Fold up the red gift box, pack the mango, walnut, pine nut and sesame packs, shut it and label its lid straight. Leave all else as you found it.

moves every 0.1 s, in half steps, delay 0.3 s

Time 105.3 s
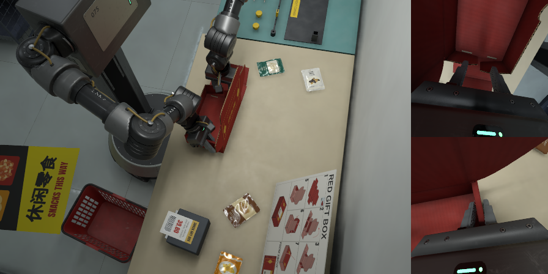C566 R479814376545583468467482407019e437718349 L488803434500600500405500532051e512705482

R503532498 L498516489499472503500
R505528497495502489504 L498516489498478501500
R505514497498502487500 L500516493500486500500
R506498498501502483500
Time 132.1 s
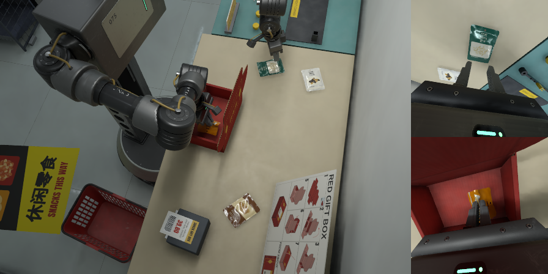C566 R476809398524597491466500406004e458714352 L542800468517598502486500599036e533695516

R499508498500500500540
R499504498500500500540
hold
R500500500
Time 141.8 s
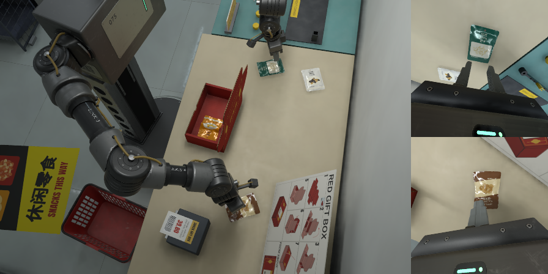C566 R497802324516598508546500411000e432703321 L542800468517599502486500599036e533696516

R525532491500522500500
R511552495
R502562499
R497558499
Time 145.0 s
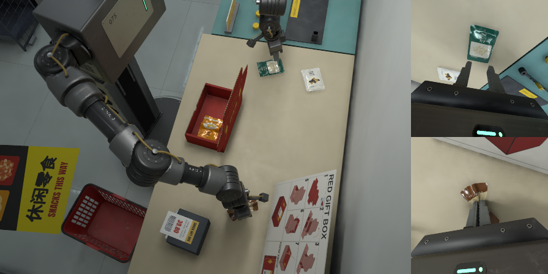C566 R505819321517598504524500403003e440718330 L542799468517599502486500599036e533696516

R500418500
R498452501
hold
hold
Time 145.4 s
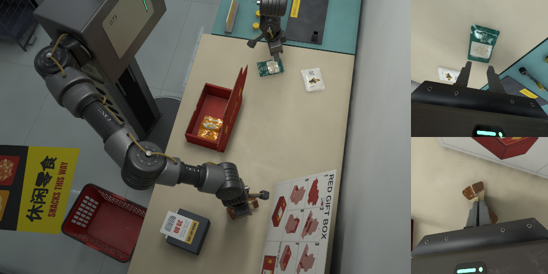C566 R504806321517598504524500403002e438709326 L542799468517599502486500599036e533696516

hold
hold
hold
hold
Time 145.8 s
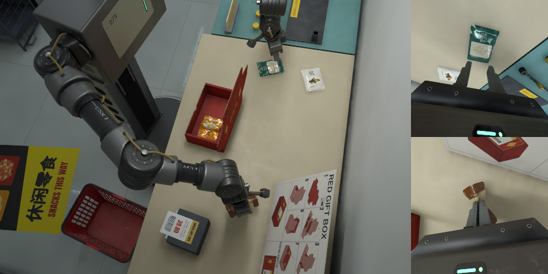C566 R504805321517598505524501403003e438708326 L542800468517599502486500599036e533696516

hold
hold
hold
hold
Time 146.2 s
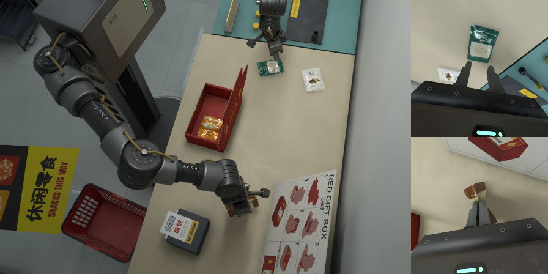C566 R504804321517598504524500403003e438708326 L542799468517599502486500599036e533696516

hold
R459486532500506500500
R419472563499514498500
R390460584499518496500
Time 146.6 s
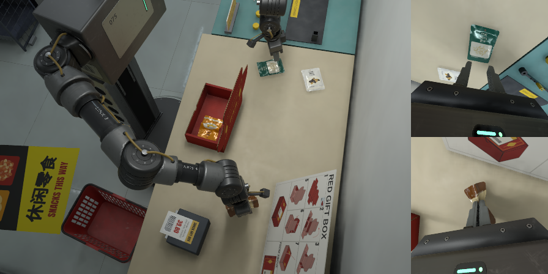C566 R504805321517598505524500403003e438708326 L542799468517599502486500599036e533696516

R384456589501520497500
R381456592502520499500
R384460596502522499500
R398464603502522499500
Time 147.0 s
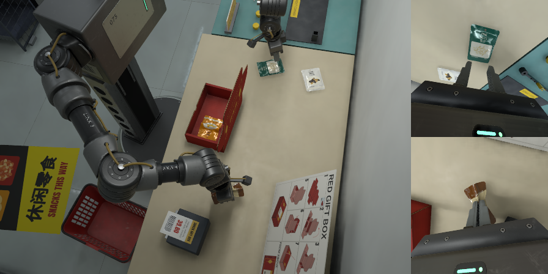C566 R486798335519598502513499401003e422703314 L542799468517599502486500599036e533696516

R416468615501524497500e527482511
R457478631501524497500e587484545
R501490643499522498500e640490585
R539500647500522500500e663488617
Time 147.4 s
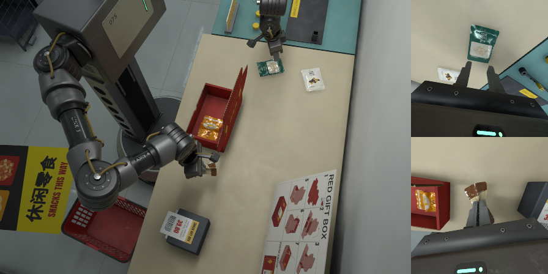C566 R466791355522598499498499400003e417700312 L542799468517599502486500599036e533696516

R556504647501522497500e662478645
R560506645501522497500e644470661
R556506643501520497500e617478663
R556504640501520497500e593500659
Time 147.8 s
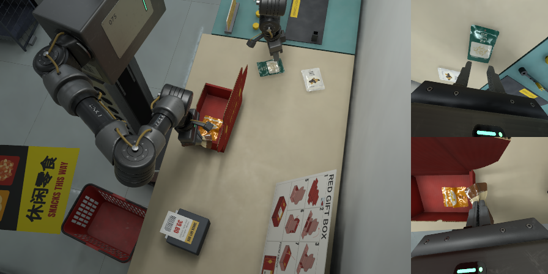C566 R471790383523597495482499402003e445697332 L542799468517599502486500599036e533695516

R555508638499520496500e570522646
R540536598501514497500
R519578547
R503600505
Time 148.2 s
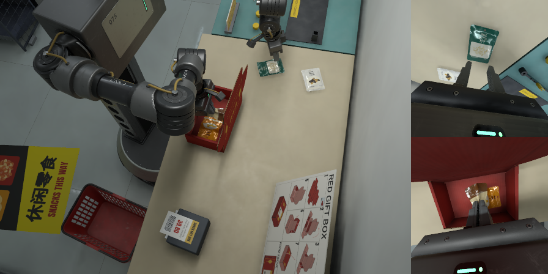C566 R482791411524597492469500405003e465696363 L542799468517598502486500599036e533696516

R498598494
R498578494
R497558499
R498534501
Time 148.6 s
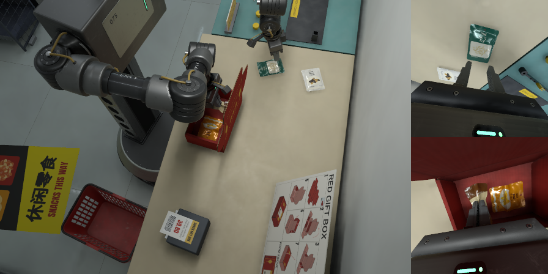C566 R484808417524597491466500406003e467711370 L542800468517599502486500599036e533696516

R497518499500500500540
R499508496500500500540
R498504497500500500540
R500500500500500500537
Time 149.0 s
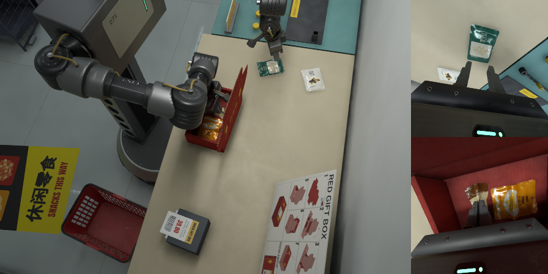C566 R484816417524597491466500406003e466718370 L542800468517599502486500599036e533696516

hold
hold
hold
R499486498
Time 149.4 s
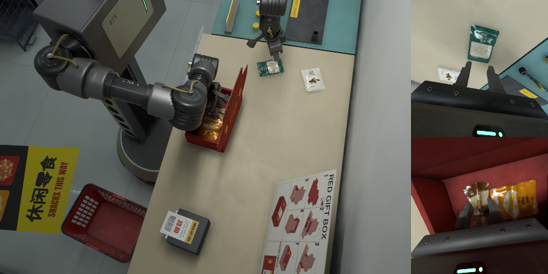C566 R484816417524597491466500406045e466718370 L542800468517599502486500599036e533696516

R499468498
R500436500
R500410500e508424495
R500398500e510390508
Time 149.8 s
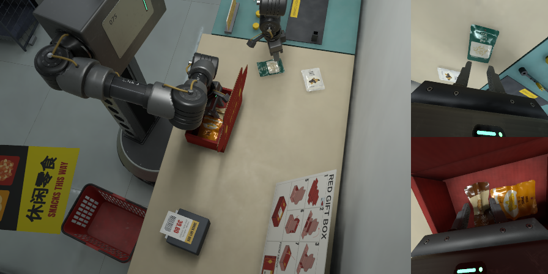C566 R484814417524597491466500406045e466716370 L542800468517599502486500599036e533696516

R500400500e504390507
R500430500e501420509
R499468498e498466501
R499494498e499494498
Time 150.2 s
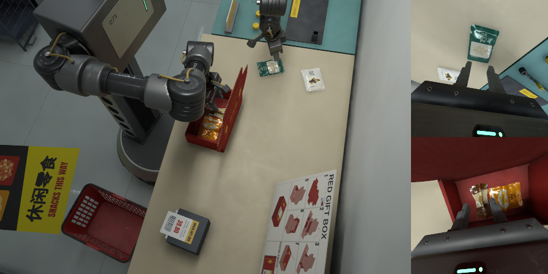C566 R484795417524597491466500406045e467698371 L542799468517599502486500599036e533695516

hold
hold
hold
hold
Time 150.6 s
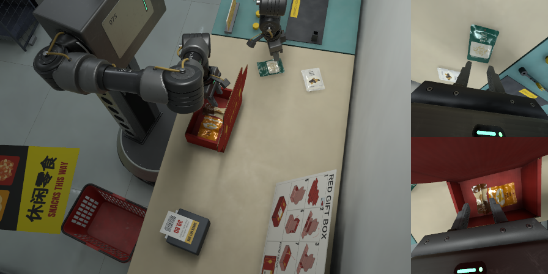C566 R484791416524597492466500406045e467693370 L542799468517599502486500599036e533696516

hold
R500502500
hold
hold
hold
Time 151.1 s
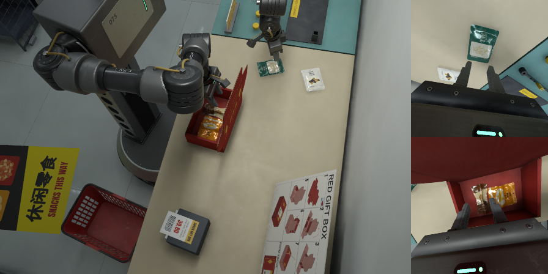C566 R484791417524597491466500406045e467694370 L542800468517599502486500599036e533696516

R475492454 L497536502500500500508
R451486408 L496570505
R437482376 L495588503
R437482371e434478378 L498578497
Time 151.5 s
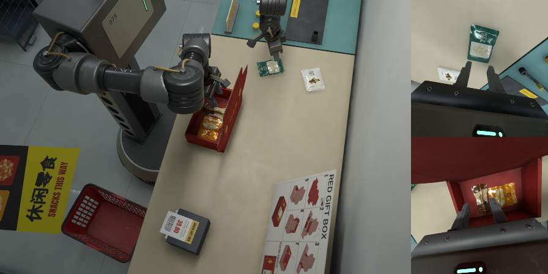C566 R483791414524597491466500406045e466693368 L542801468517599502486501599036e533697516

R435482373e420478375 L499558498e497554495
R436482377e406482375 L499538503e496542505
R437482379e390488376 L499522503e498524504
R437482379e373490380 L498514501e498514501
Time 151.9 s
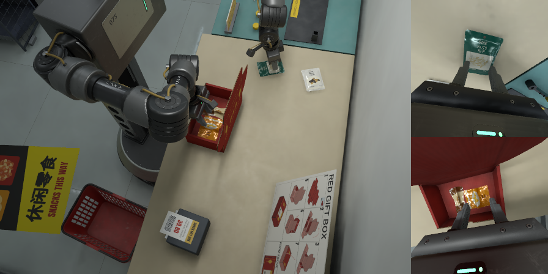C566 R471787390524597492466500406045e454689344 L541817468517599503486500599044e533709514

R439484378e357494388 L498510501
R442486383e351496404 L500510500500500500490
R462490424 L501510502500500500490
L502510503500500500490
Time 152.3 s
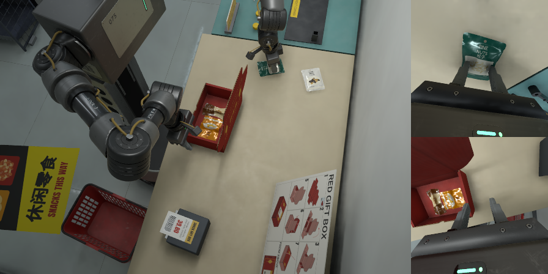C566 R458784366524597492466500406045e429687320 L541819468517598502486500599044e533712514

L503510505500502500490
L503510505501502502490
L502510503501500502490
L499510503500500500490
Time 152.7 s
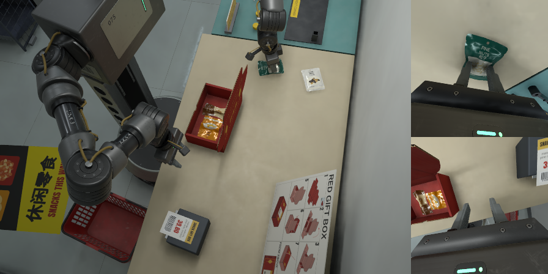C566 R453782356524597492466500406045e416687312 L541819468517598502486500599035e533712514

L499510503500500500490
L499510503500500500490
L499510503500500500491
L499510503500500500492
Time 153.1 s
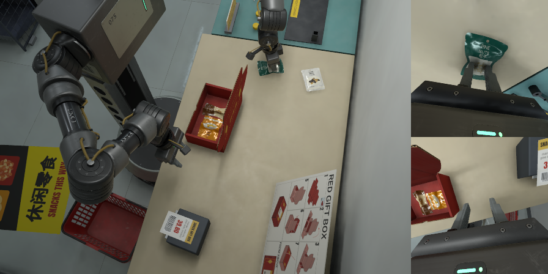C566 R453783356524597491466500406045e416687312 L541819468517598502487500599018e533712515

L499510503501500502495
L499510503501500502495
L499510503501500502495
hold
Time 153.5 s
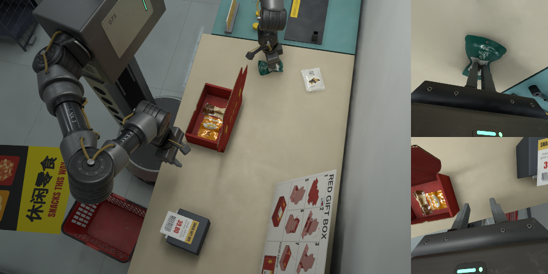C566 R453783356524597491466500406045e416687312 L541819468517598502487500599009e533712515

hold
hold
L499510503500500500490
hold
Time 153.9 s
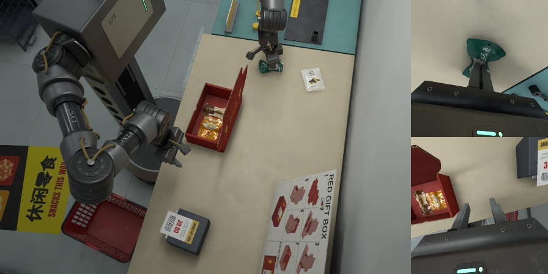C566 R453783356524597491466500406045e416687312 L541819468517599502487500599004e533712514

hold
L499508503
L499492503
L499468503
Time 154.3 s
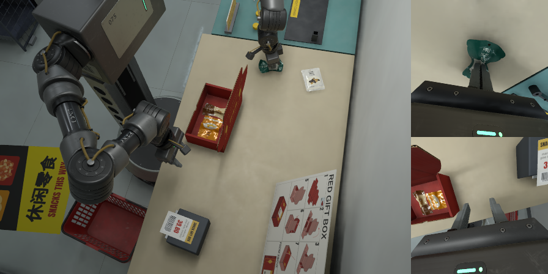C566 R453783356524597491466500406045e416687312 L541819468518598502487501599002e533712515

R500500500 L500432500
L499410498
L497432499
hold
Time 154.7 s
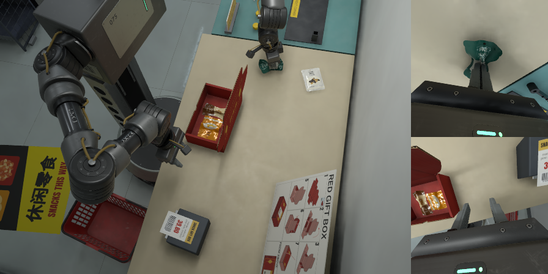C566 R454783356524597491466500406045e416687312 L541813469517598502487500599002e533708516

hold
hold
hold
hold
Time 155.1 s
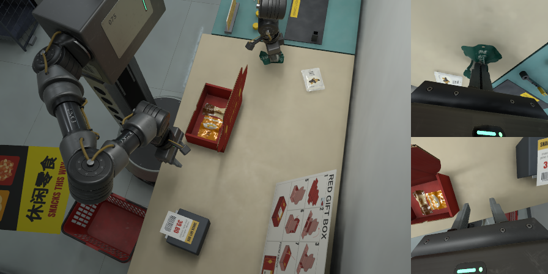C566 R453783356524597491466500406045e416687312 L541804469517598502487500599002e533702518

hold
L497496499
hold
L498498501
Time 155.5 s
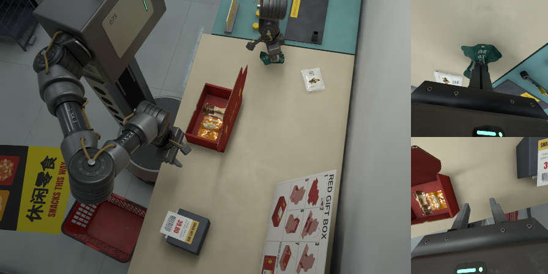C566 R453783356524597491466500406045e416687312 L541805469517598502487500599002e533702518

hold
hold
hold
hold
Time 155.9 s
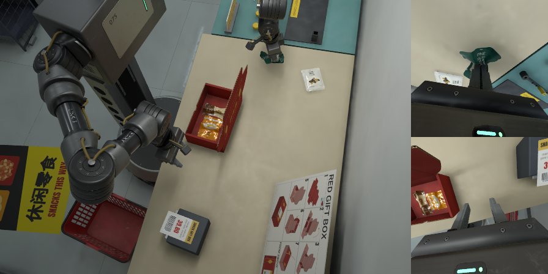C566 R453783356524597491466500406045e416687312 L541804469517598502487500599002e533702518

hold
L446482490501508497500e503486483
L393462479499516496500e502472460
L357448472499522496500
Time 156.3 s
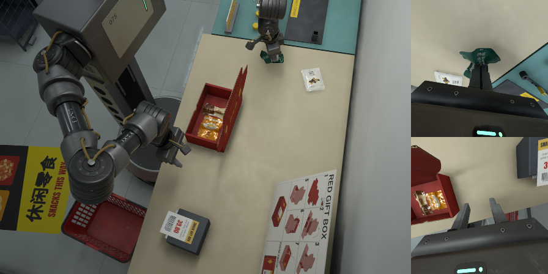C566 R453783356524597491466500406045e416687312 L541804469517599502487500599002e533702518

L356448470501524494500
L358452462501524494500e483454358
L368458448501524494500e464446322
L385470420501526494500e438440301
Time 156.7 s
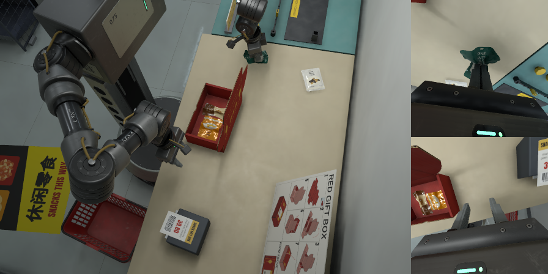C566 R453783356524597491466500406045e416687312 L517796464521598499499501600002e533697507

L407484391501526494500e424454315
L432496368501524494500e423478350
L449504357499524496500e431500385
L458508353497524495500e435510404
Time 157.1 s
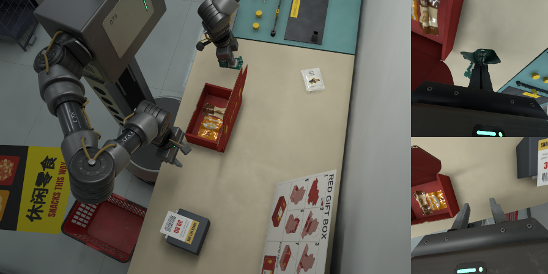C566 R453783356524597491466500406045e416687312 L495790449525597495517500599002e523687471

L464514361497522495500
L474548407498514497500
L490582459e488588474
L499590496
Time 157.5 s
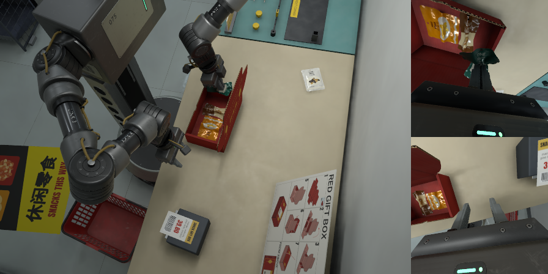C566 R453783356524597491466500406045e416687312 L486791422527596491532500595002e510688450

L506574506
L503556505
L501544502
L497530499
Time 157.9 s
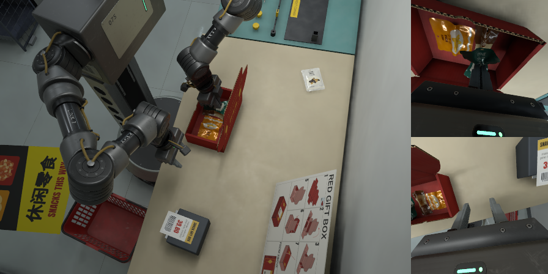C566 R453783356524597491466500406045e416687312 L485806416527596490534500594002e508703447

L500518500500500500540
L501506502500502500540
L501502502500500500540
L498500501500500500537
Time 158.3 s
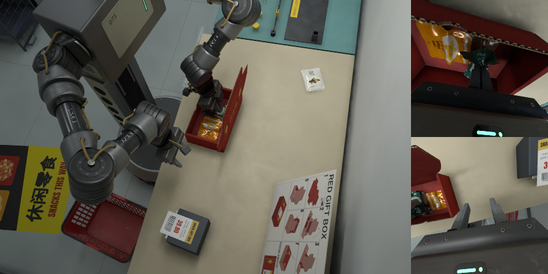C566 R453783356524597491466500406045e416687312 L485813416527596490534500594002e507709447

hold
L500500500
L500496500
L501482502
